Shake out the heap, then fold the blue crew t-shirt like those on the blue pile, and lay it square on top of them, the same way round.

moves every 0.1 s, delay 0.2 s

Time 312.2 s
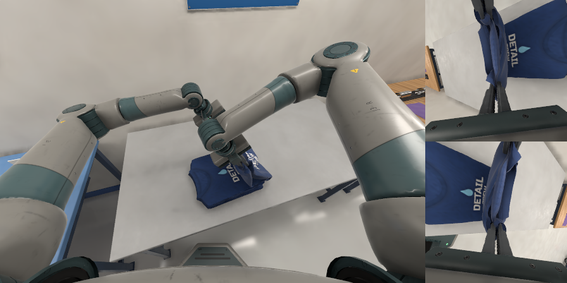C549 R534627331550585519579447530005e574535339 L515623375550585519421553470007e402572332 E500548

R479508491502500496500e461501503 L479507491502500495500
R477510491502500495500e452495501 L476510490502500495500
R476511490502499495500e450496500 L476511490502500494500
R478511490502500495500 L477513489502500494500
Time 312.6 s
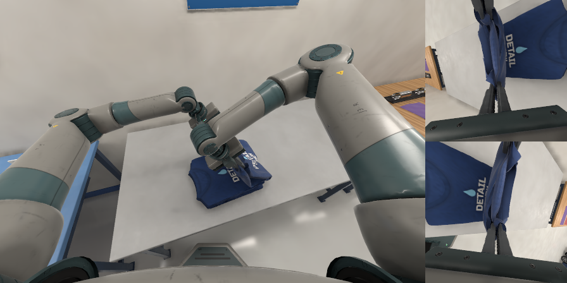C549 R528629329553582520577443529005e563536340 L509625373553582520423557471007e394575328 E500548

R479512490502500495500 L478513490502500494500
R481514491502500495500 L479515490502500495500
R481515491502500495500 L480515491502500495500
R482516492502500495500 L481517491502500495500
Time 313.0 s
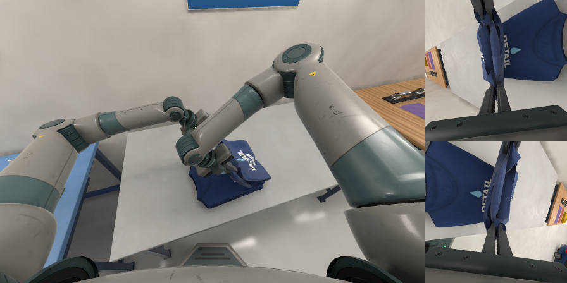C549 R521634326558578522573438528005e549538340 L502630370558578522427562472007e385580321 E500548

R482517492502500496500 L481518491502500495500
R484519492502499496500 L482520492502500496500
R485520493502499497500 L483521492502500496500
R486520493502500496500 L485521492501500496500
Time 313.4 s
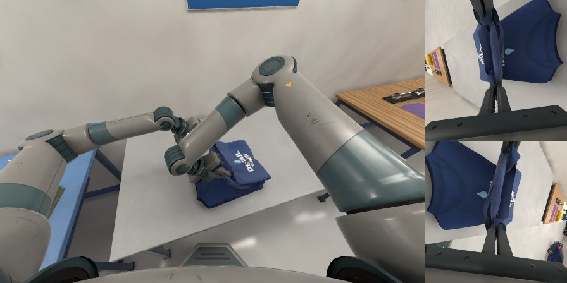C549 R515639324562575523570434527005e539544339 L496636367562575524430566473007e378585314 E500548

R487520494502500496500 L485522493501500496500
R487520494 L486523493501500496500
R487521494502500497500 L485523493502500496500
R487521493502500497500e480527493 L486524493502500496500
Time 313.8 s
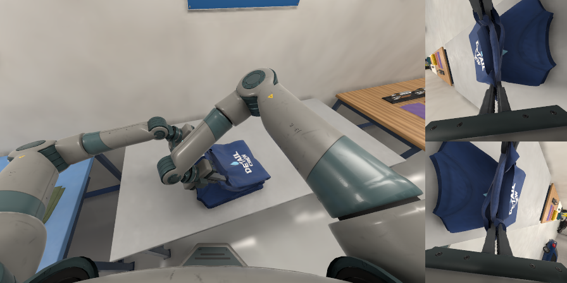C548 R511646322565572525567430525005e530551337 L491643366565572525433570474007e372589308 E500548

R488521493502500496500e480529492 L486523493502499496500
R488521493501499496500e480528491 L487523493502500496500
R488521494501499496500e479524490 L487524493
R488521494502499497500e479524489 L487524494502500496500
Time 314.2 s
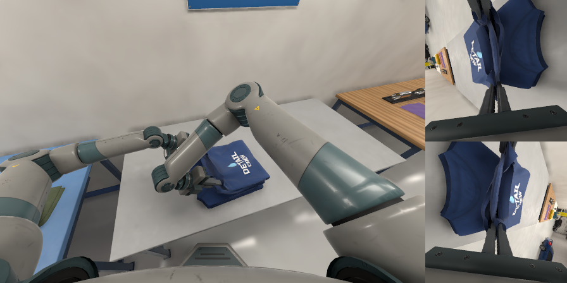C548 R507653321568568526564427524005e524559335 L486651364568568526436573476007e368593302 E500548

R489520495502500497500e480522489 L488524494
R491517495502500497500 L490520495501499497500
R493513496 L492515496501499497500
hold
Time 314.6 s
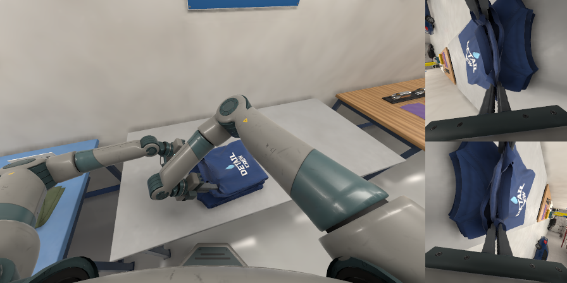C548 R503660319571565527561424523005e517567331 L482659362571565527439576477007e366596297 E500548

L499504498501500499500
hold
hold
hold
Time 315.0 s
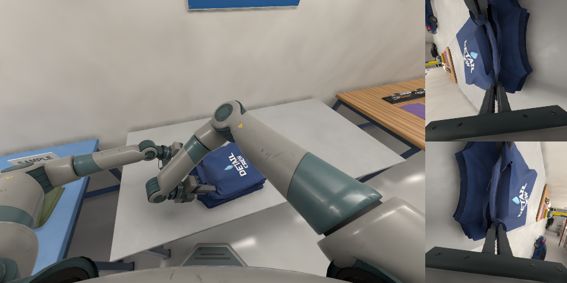C548 R502662319572564527560423523005e515568330 L481661362572564528440577477007e365597296 E500548

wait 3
L502498498
hold
hold
L501498499
hold
hold
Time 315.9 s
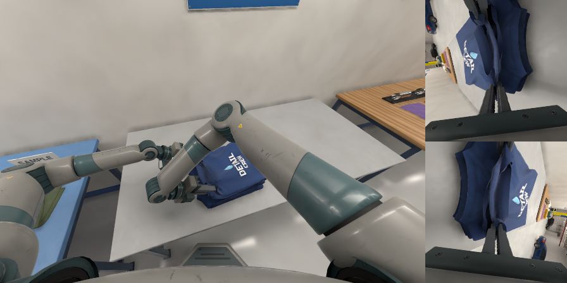C548 R502662319571564527560423523005e515568330 L481661362572564528440577477007e365597296 E500548

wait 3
R499501498500500501500 L501501498
R497502498499500502500 L500502498499500501500
R495503497499500503500 L499504498
R495504497498500503500 L499504498499500502500
R495504496499500504500 L499504498
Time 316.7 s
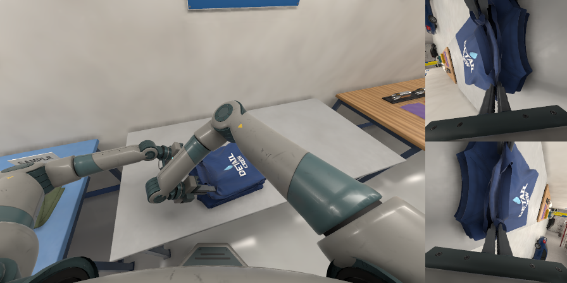C548 R501662319570566527561425523005e515569330 L480662362571565527440576477007e365597296 E500548

R494504496499500504500 L499504498500500502500
R494504496499500504500 L499504498
R494503497498500504500 L499504498500501502500
R496502498 L500503498
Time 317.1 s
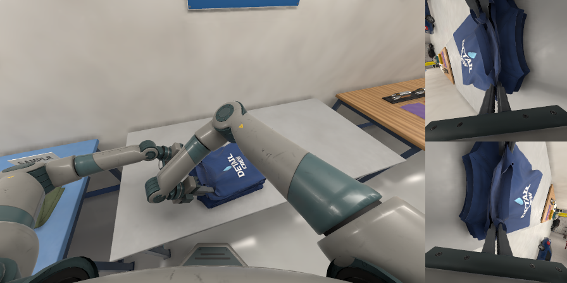C548 R499664318568569526564427524005e516569330 L480663361570566527438575476007e365597296 E500548

hold
hold
hold
R501499498500500500513 L501499498500500500512
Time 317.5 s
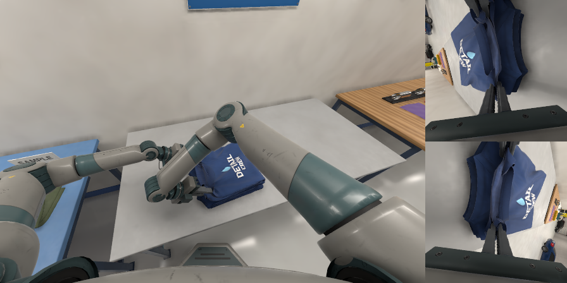C548 R497664317566571525566429525005e517569330 L479664361569567526437574477007e366597296 E500548

hold
hold
L501499499
hold
